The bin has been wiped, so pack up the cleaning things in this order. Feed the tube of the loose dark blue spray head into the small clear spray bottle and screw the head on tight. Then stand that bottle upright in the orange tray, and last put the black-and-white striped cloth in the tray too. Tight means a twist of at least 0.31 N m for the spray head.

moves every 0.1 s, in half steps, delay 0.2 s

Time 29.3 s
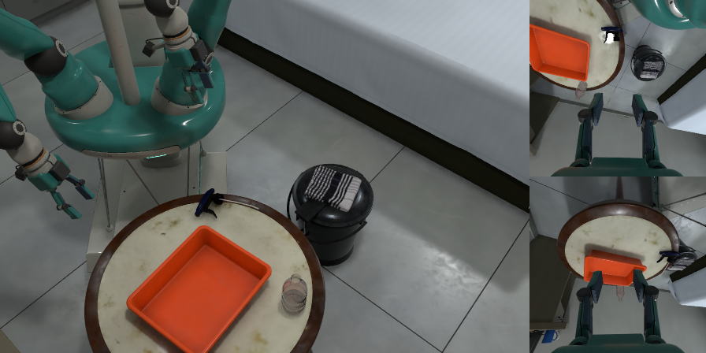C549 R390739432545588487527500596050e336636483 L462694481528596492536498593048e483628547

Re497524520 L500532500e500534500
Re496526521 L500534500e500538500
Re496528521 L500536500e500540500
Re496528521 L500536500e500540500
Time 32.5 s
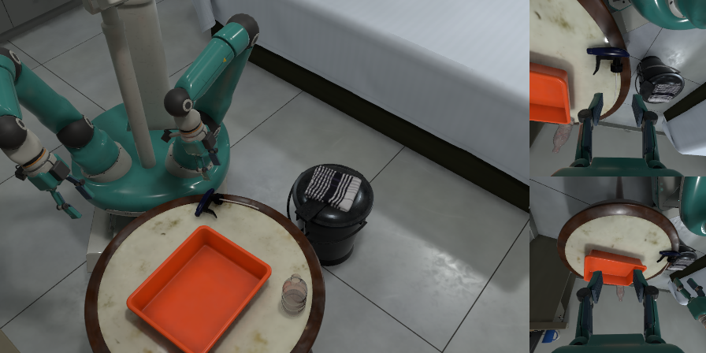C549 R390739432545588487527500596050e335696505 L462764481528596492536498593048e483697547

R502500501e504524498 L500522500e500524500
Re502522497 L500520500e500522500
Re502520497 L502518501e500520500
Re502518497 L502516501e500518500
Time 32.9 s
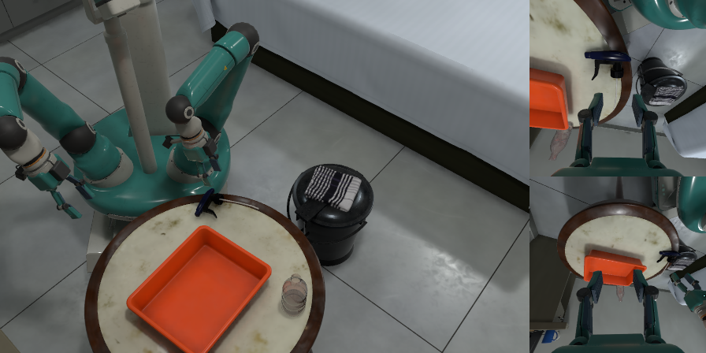C549 R390739432545588487527500596050e336701505 L462769481528596492536498593048e483703547

Re502516497 L499514502e500516500
L499512502e498512499
L500508500e498510499
R499500502 L500506500e498506499
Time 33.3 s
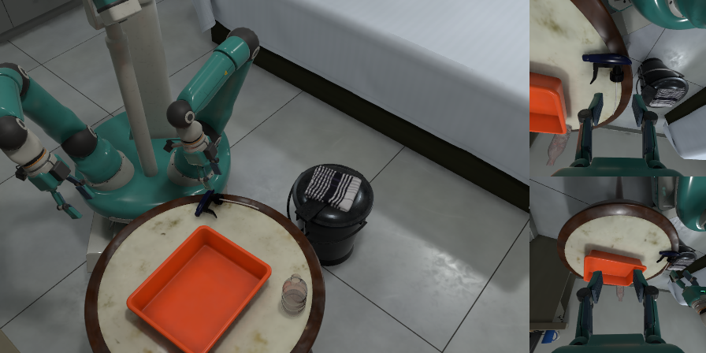C549 R390739432545588487527500596050e336705504 L462772481528596492536498593048e483706547

Le498504499
hold
hold
hold
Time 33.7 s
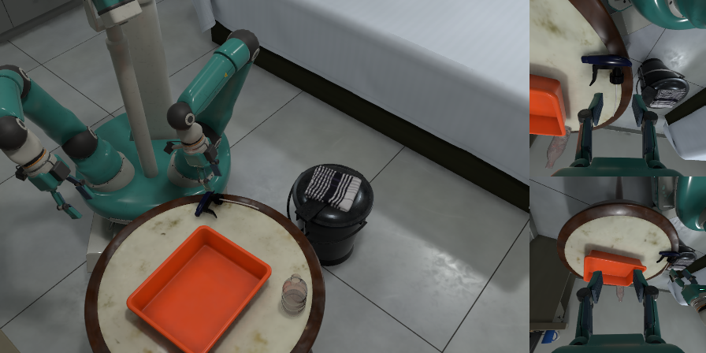C549 R390739433545588487527500596050e336706504 L462773481528596492536498593048e483707547

R500498500
hold
hold
L502518501
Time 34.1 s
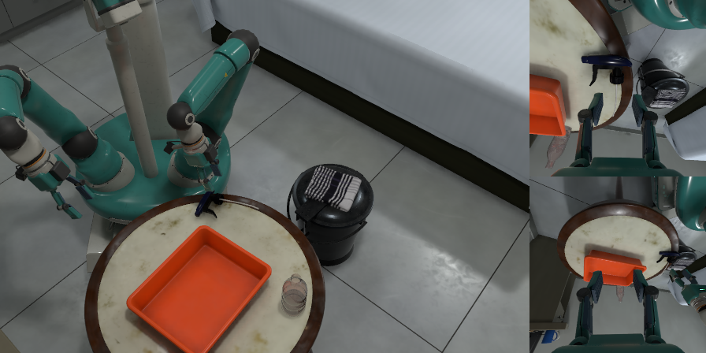C549 R390739433545588487527500596050e336706504 L462773481528596492536498593048e483707547

L502540501
L502556501
L502562501500502500500
L504556500
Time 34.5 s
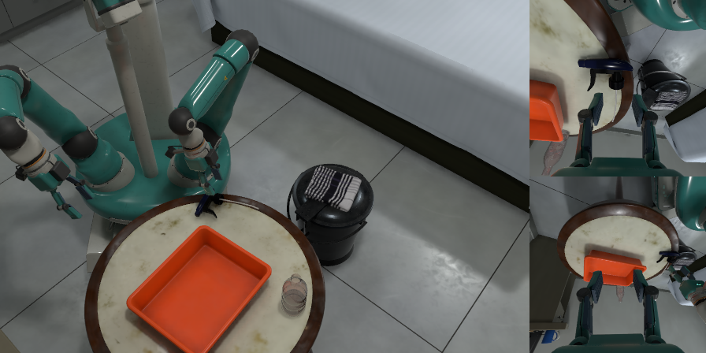C549 R390739433545588487527500596050e336706504 L463783482528596492536497593048e482707546

L507544500
L507534500
L508528498
L506516499
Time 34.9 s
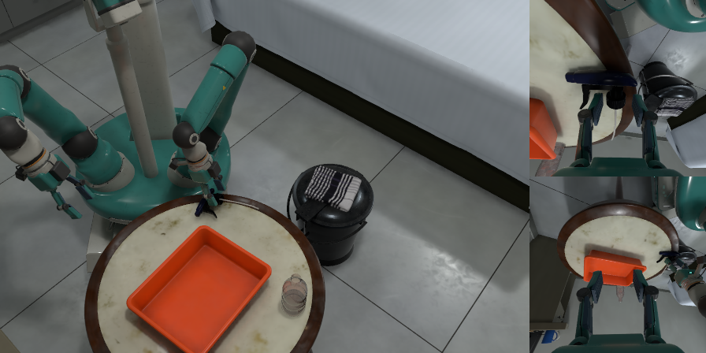C549 R390739432545588487527500596050e336706504 L464792481528596492536497593048e481706542

hold
hold
L500496500500500500460
L500498500500500500460
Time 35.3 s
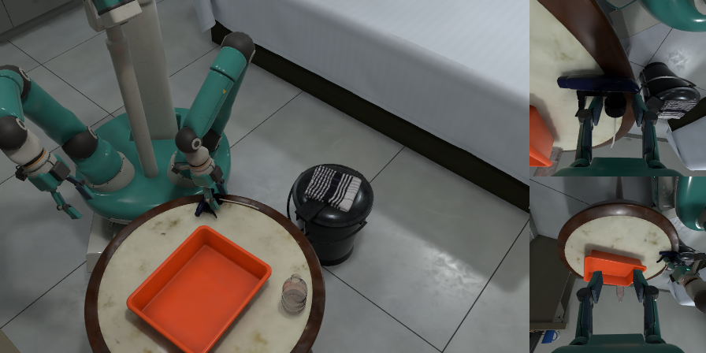C549 R390739433545588487527500596050e336706504 L464794481528596492536497593048e480706542

L500498500500500500460
L500498500500500500460
L500498500500500500467
hold
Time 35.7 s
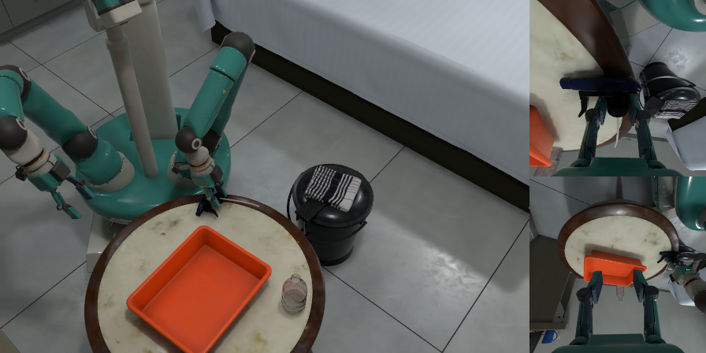C549 R390739432545588487527500596050e336706504 L464794481528596492536497593032e480706541

hold
hold
L499478502
L500454500
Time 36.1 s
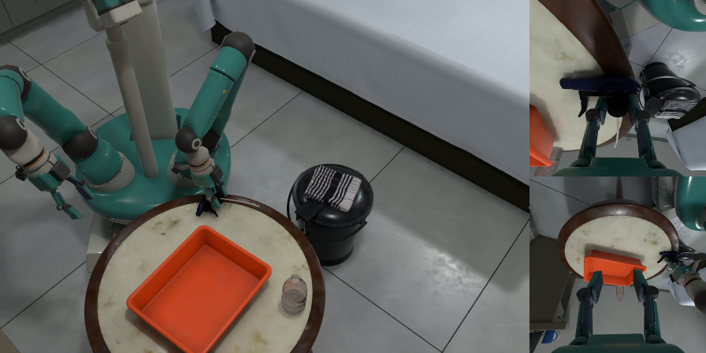C549 R390739432545588487527500596050e336706504 L465794481528596492536497593032e480706541

L505430491499496506500
L513418480497492512500
L523414467494488522500
L528414454490486527500
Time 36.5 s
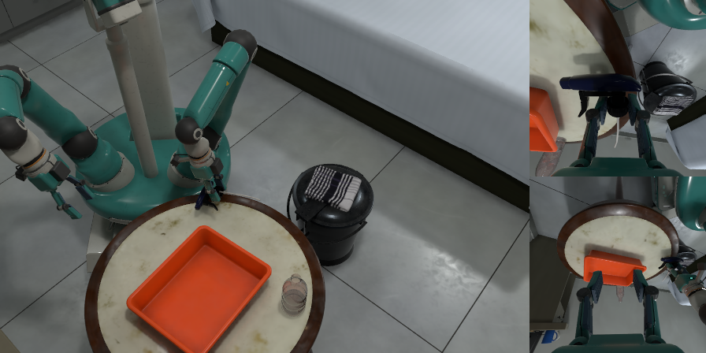C549 R390739433545588487527500596050e336706504 L466781479523597491534500594032e482707547

L531416449491484530500
L531418449491482530500
L531418449490482531500
L531420449488482530500
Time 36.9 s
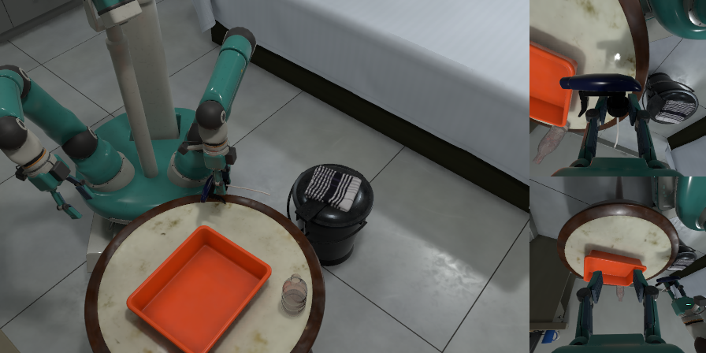C549 R390739432545588487527500596050e336706504 L472763469503599487521513597032e480706548

L531428449488482530500
L531436449490482531500
L531448449490482531500
L531458449490482531500
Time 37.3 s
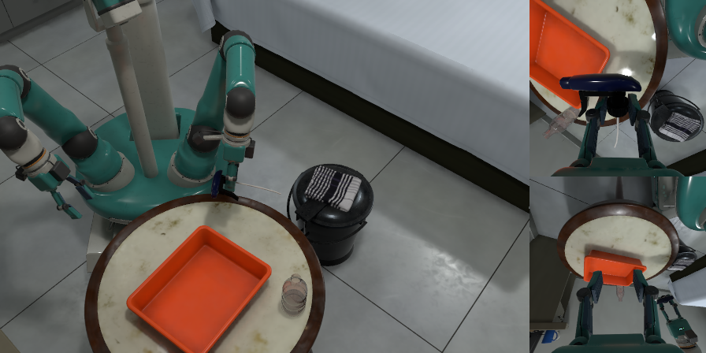C549 R390739433545588487527500596050e336706504 L480746456479595477501524597032e479705540

L531470449490482531500
L531478449490482531500
L533482447490482531500
L531482449490482531500
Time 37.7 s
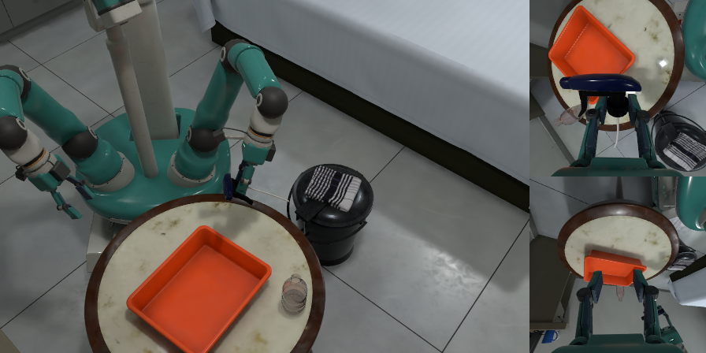C549 R390739432545588487527500596050e336706504 L486740447463587468485529595032e481706530

L531482449487482532500
L531482449487482532500
L531482449490482531500
L531482449490482531500
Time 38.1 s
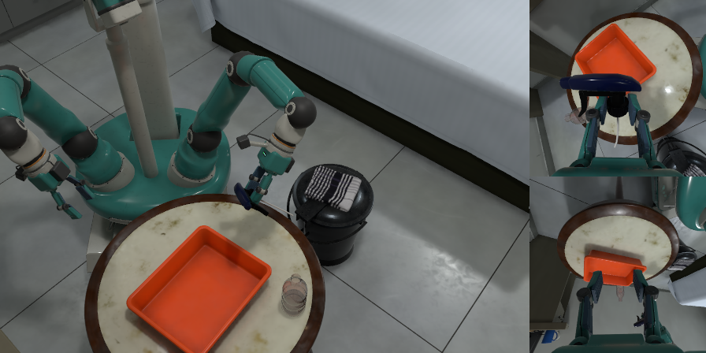C549 R390739433545588487527500596050e336706504 L493737435449573455466530589032e486710521

L533482450490482531500
L534482448490482531500
L534480448487482532500
L533480450487482532500
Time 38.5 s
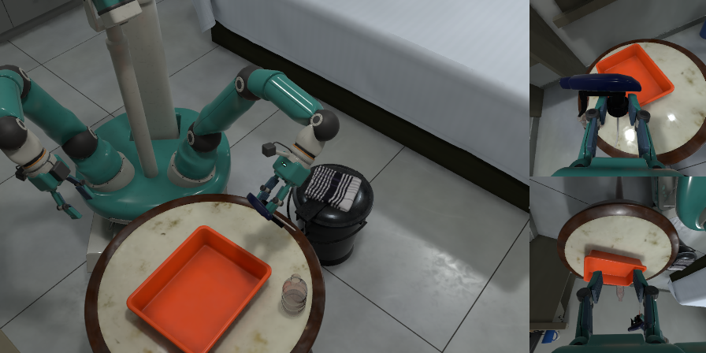C549 R390739432545588487527500596050e336706504 L500733424440557444448525582032e493715513

L533480450490482531500
L533482450490482531500
L533480450489482533500
L533480450487482532500
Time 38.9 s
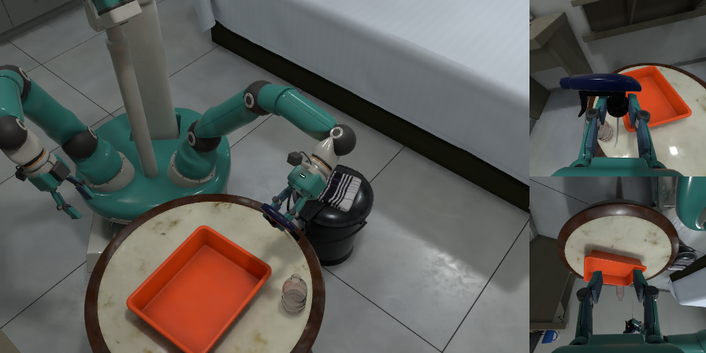C549 R390739432545588487527500596050e336706504 L507729413437537432433516572032e498722506

L533482450488482530500
L533482454492484528500
L526484465493488524500
L518488474494490517500
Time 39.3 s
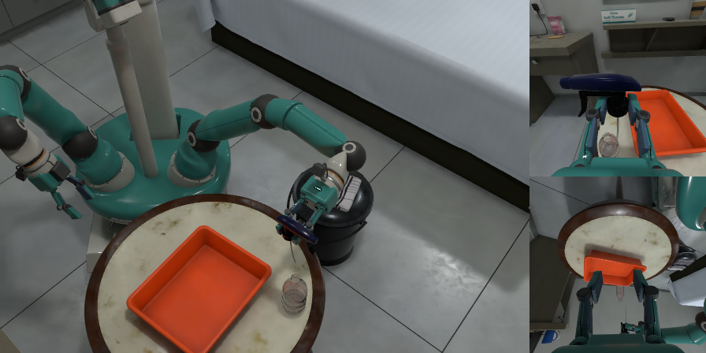C549 R390739432545588487527500596050e336706504 L515726401440516422421503561032e502729500

L509492485496494510500
hold
hold
hold
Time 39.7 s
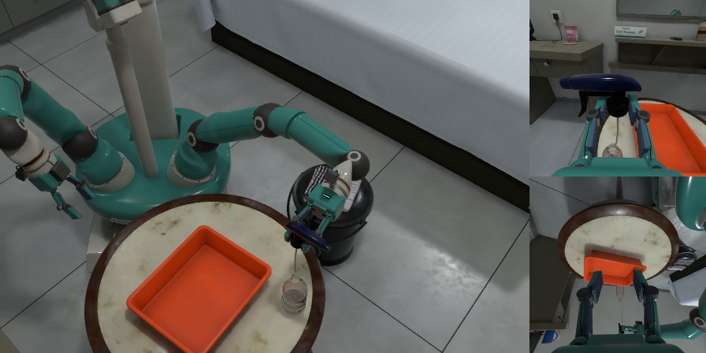C549 R390739432545588487527500596050e336706504 L517725399442510419419499559032e503731498

hold
L497508498498500496500
L493520496495500492500
L495528497495500492500
L499534497
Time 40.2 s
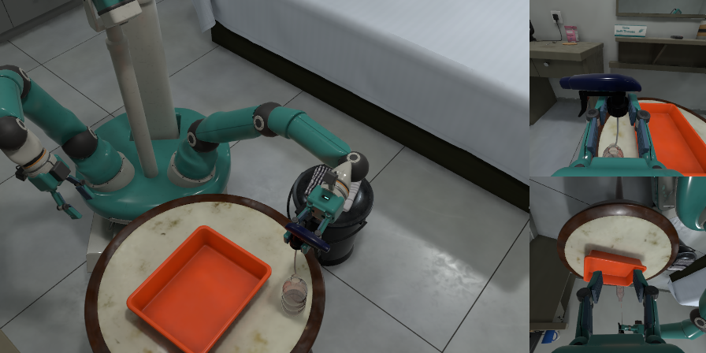C549 R390739432545588487527500596050e336706504 L516727398442511419419503558032e503730498

L504544498
L505554496
L505564496
L505570496
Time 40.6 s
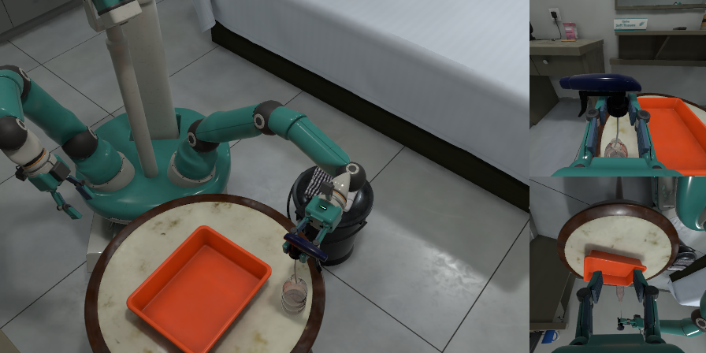C549 R390739432545588487527500596050e336706504 L517737397442511419419505558032e503731499

L506572499
L503570499
L500558500
L499538502
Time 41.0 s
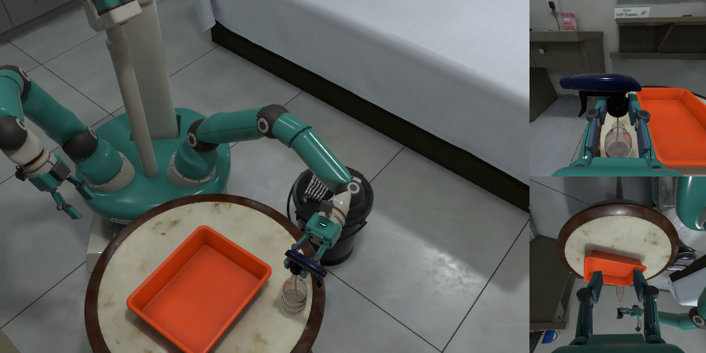C549 R390739432545588487527500596050e336706504 L518753397442511419419505558032e506734498

L499518502
hold
L500498500
hold
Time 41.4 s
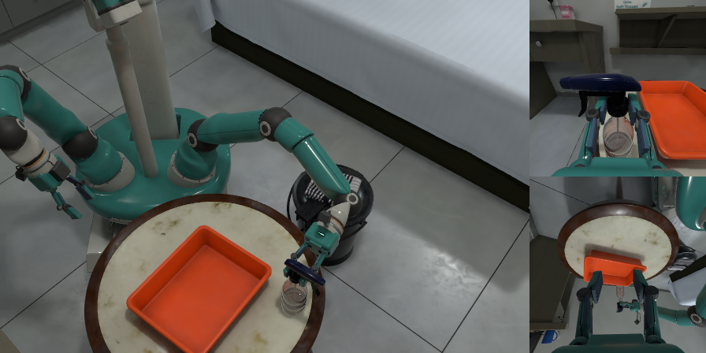C549 R390739432545588487527500596050e336706504 L517759397442511419419505558032e507735498

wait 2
L501500503
L501502503
L501502503
L499504502
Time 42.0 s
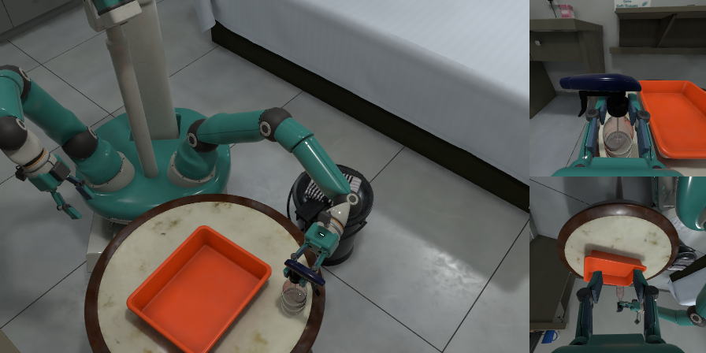C549 R390739432545588487527500596050e336706504 L518759397442511419419505558032e507735498

L499504502
L500502500
L500502500
L500502500
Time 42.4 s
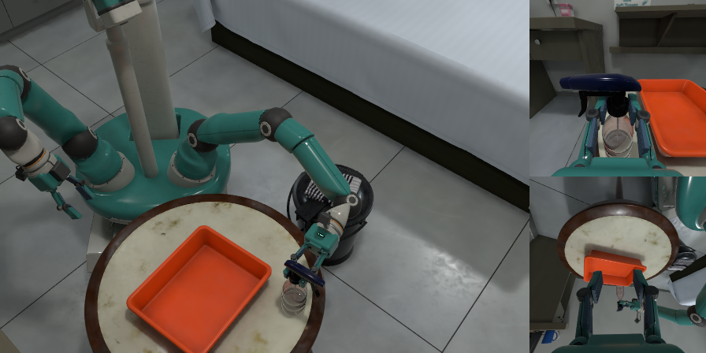C549 R390739432545588487527500596050e336706504 L518760397442511419419505558032e507735498

L500504500
L500506500
L499508502
L501508503
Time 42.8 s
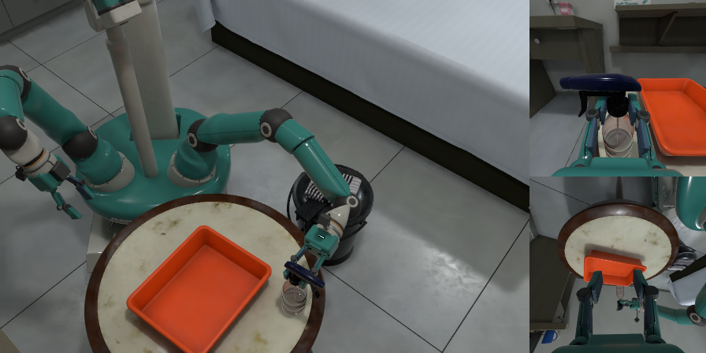C549 R390739432545588487527500596050e336706504 L518762397442511419419504559032e507736497

hold
L500502500
hold
hold
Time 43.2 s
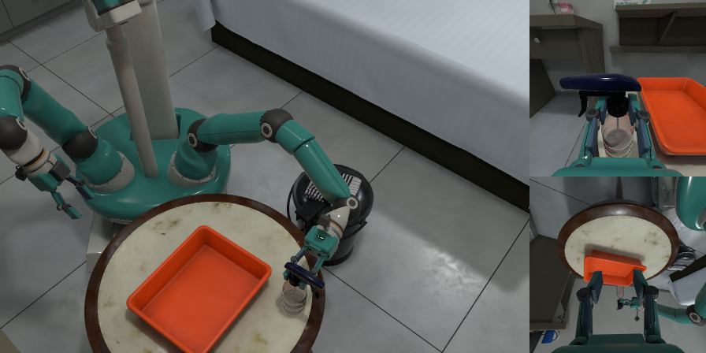C549 R390739433545588487527500596050e336706504 L518763397442510419419504558032e507736497

L500500500501500498515
L503498502
R500498500503500507500 L511496516
R502498501505500515500 L523494531
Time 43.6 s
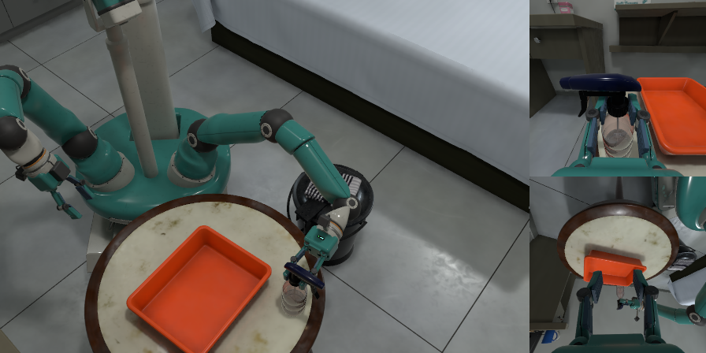C549 R390739432545588487527500596050e336706504 L518763397442511419419504558032e507736497

R503498499505500522500 L529500537502504497500
R503498499508500529500 L528514534508510495537
R504500500511500532500 L522532518514516492500
R504500500511500532500 L512544503518522490500
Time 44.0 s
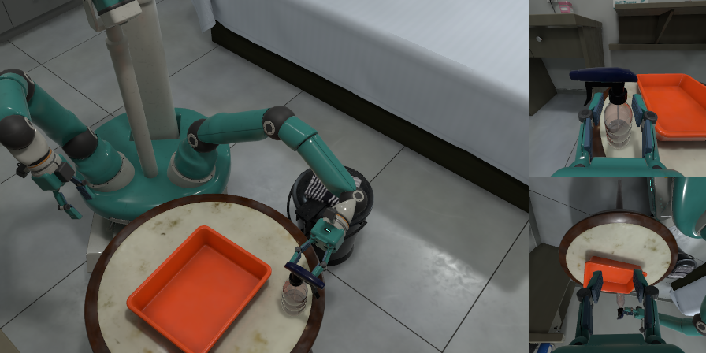C549 R390739432531595491527500596050e342707499 L523764404440514421421505561052e510737500

R504500498509500531500 L506550494521522489500
R503500499507498530500 L499546490517518492500
R502498501507498523500 L484532481510510495500
R502498501504494517500 L472522473504504498500
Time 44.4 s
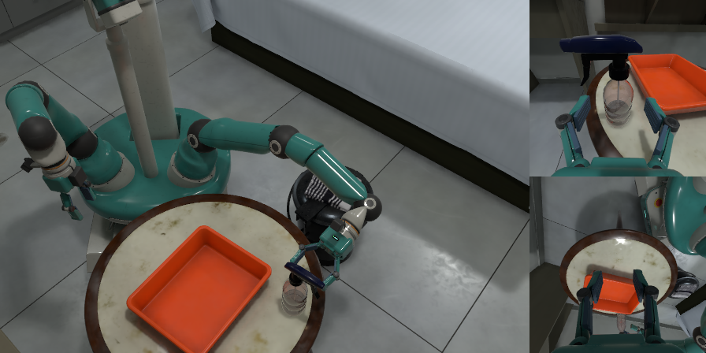C549 R391739432508600498527500596050e353710491 L525774404431529434431501573084e513751491

R500498500502460508500 L467512473501502498500
R500498500501424503500 L474510477500500500460
R498498499500408500500 L483504485500500500460
R500498500500406500500 L496498495500500500460
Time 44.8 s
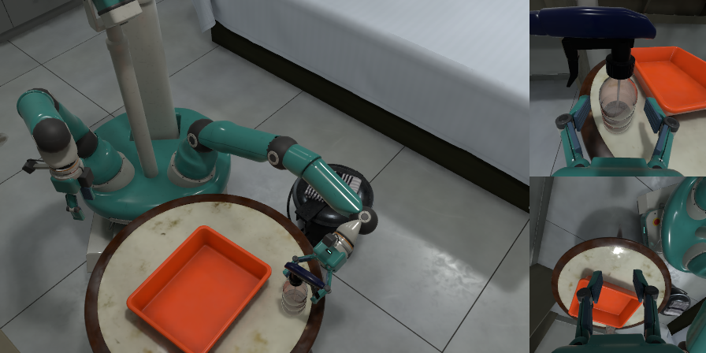C549 R391740432500600501498499600050e358711488 L519778398429531436433500574084e511752488

R500498500500406500500 L500496500500500500460
R500498500498406499500 L499496502500500500460
R499496502498404499500 L499498502498500499460
R501496503500404500500 L500498500498500499490
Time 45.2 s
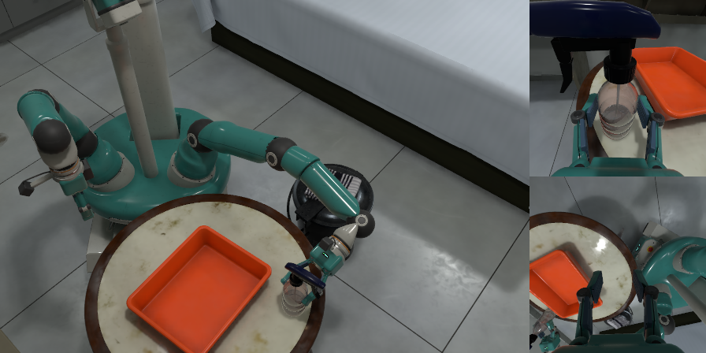C549 R391740432500600500434500575050e358711488 L518779397430531436433500574061e511752487

R502498501500406500500 L500498500500500500490
R500498500501406498500 L500498500500500500490
R499496502501404498500 L499498502500500500500
R500498500500410500500
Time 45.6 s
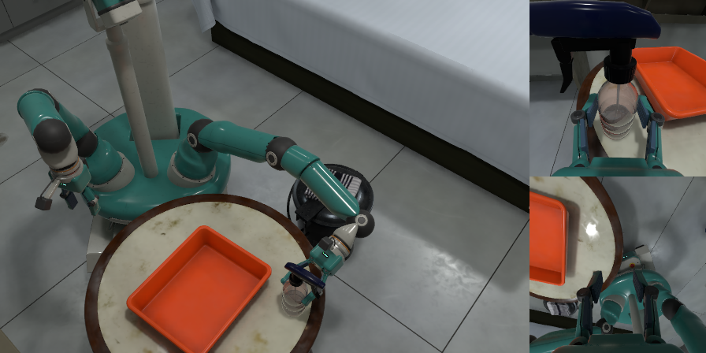C549 R391740432500600501401500513050e358711488 L518779397430531436433500574061e511752487

R500498500500444500500
hold
R500496500498498499500
hold
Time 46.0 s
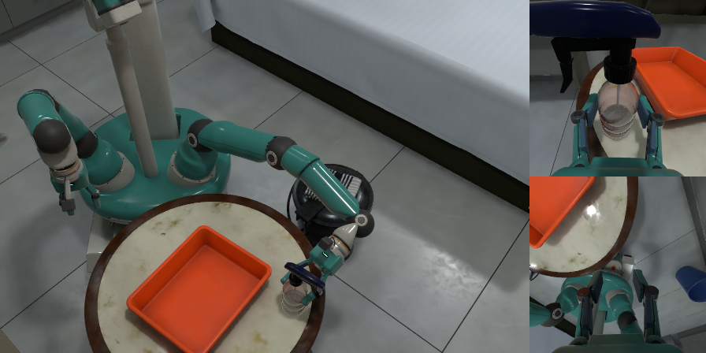C549 R391740432500600501404500470050e358712487 L518779397430531436433500574061e511752487

hold
R499498502 L500484500
L500470500
L500456500
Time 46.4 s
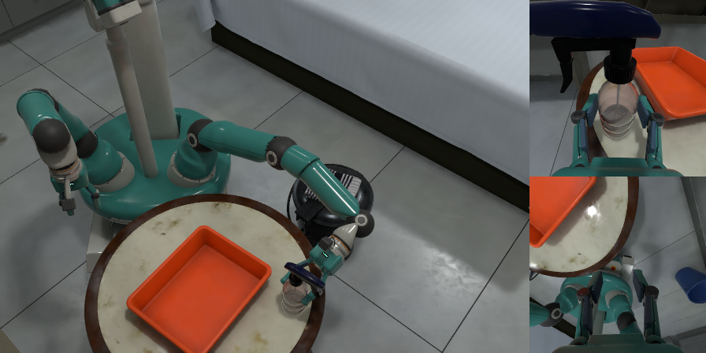C549 R391740432500600500404500470050e357711488 L518778397430531436433500574061e511752487

L500452500
L502456501
L501466503
L499482502
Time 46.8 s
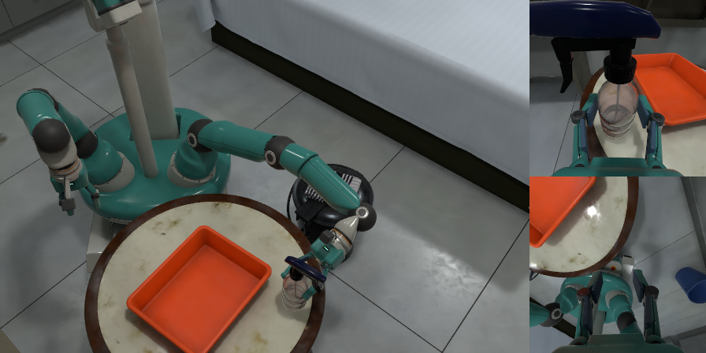C549 R391740432500600500404501471050e357711488 L518769397430531436433500574061e510751487

hold
L500496500
hold
L499492502
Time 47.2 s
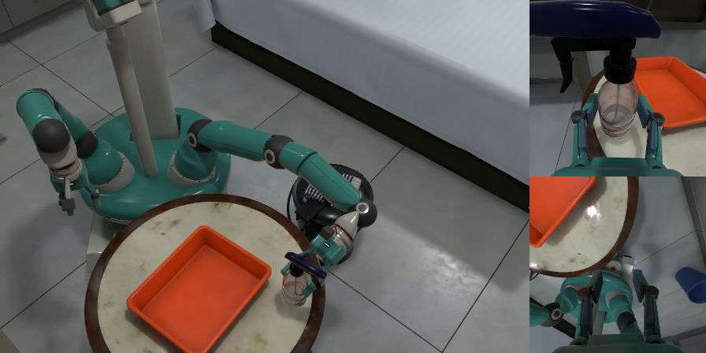C549 R391740432500600500404500471050e357711488 L518768397430531436433500574061e510751487

R502498501500496500500 L491478504
R502498501500492500500 L477460507500502500500
R499496502499490502500 L463438510500506500500
R499496502499490502500 L452420513500508500500
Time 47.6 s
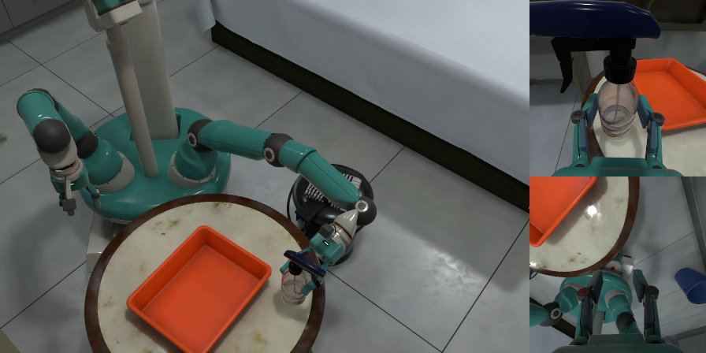C549 R391740432500600500405500468050e358711488 L516764398429531436433500574061e509747488

L446410516500508500500
L442406518500508500500
L442408518500508500500
L436412520500508500500
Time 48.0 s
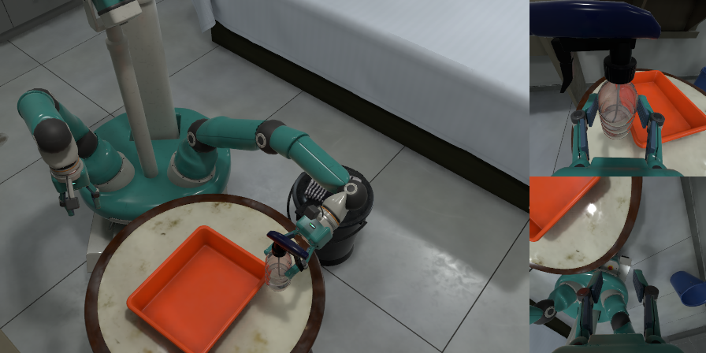C549 R391740432499600500407500464050e358711488 L504746401426531441438500578061e503736491

L426424520499510502500
L414438525497512501500
L406458527500512500500
L400472530500514500500
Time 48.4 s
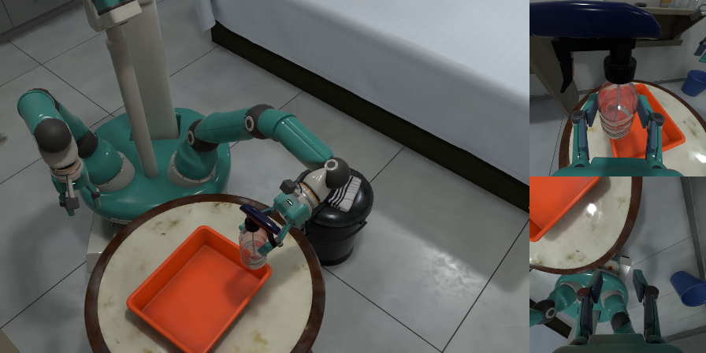C549 R391740432499600500407500464050e358711488 L486729406421531447444500583061e496726496

L398486529500514500500
L397494530500514500500
L397498530500514500500
L397504530500514500500
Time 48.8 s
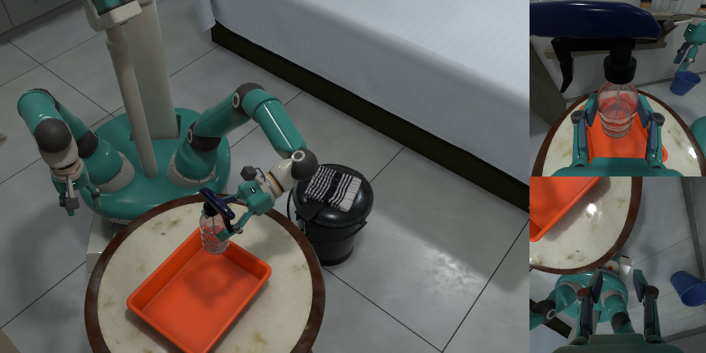C549 R391740432500600500407500464050e358711488 L466727411417531454452500588061e488716504

L400516530500514500500
L405532528500514500500
L414552525500512500500
L424566521500510500500
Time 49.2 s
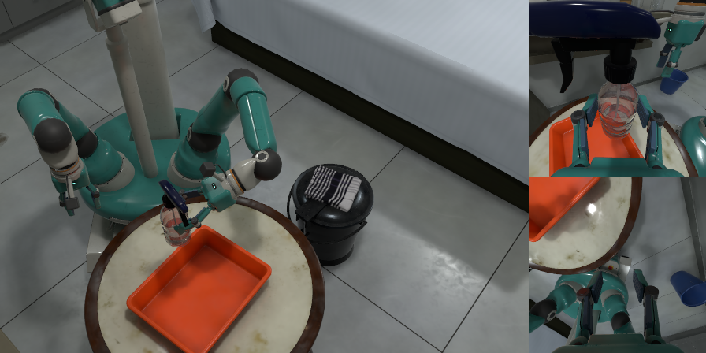C549 R391740432500600500407500464050e358711488 L442732418412531464462500592061e483711510

L435578518500508500500
L443586517500508500500
L446590516500508500500
L446590516501508498500
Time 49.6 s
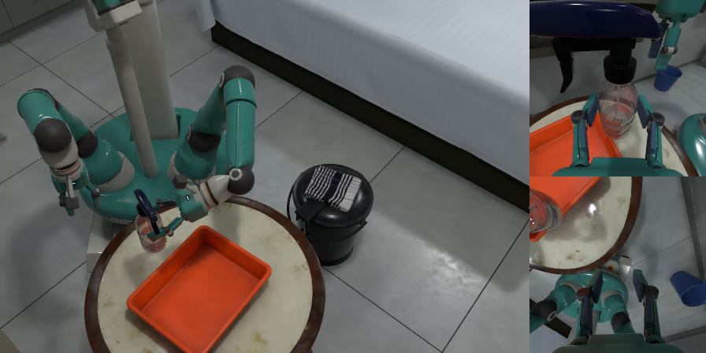C549 R391740432500600500407500464050e358711488 L429748422410530468467500594061e481710509

L443586517501508498500
L439582519500508500500
L428568521500510500500
L417550524500512500500
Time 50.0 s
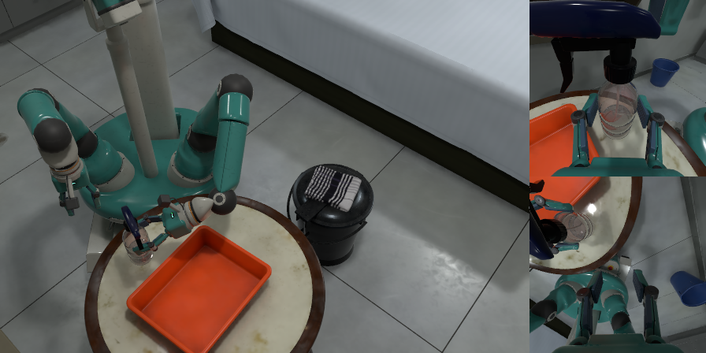C549 R391740432500600500407500464050e358711488 L416767425408531474473500596061e479713502

L412528525500512500500
L414512525500510500500
L433502522500508500500
L454500514500506500500
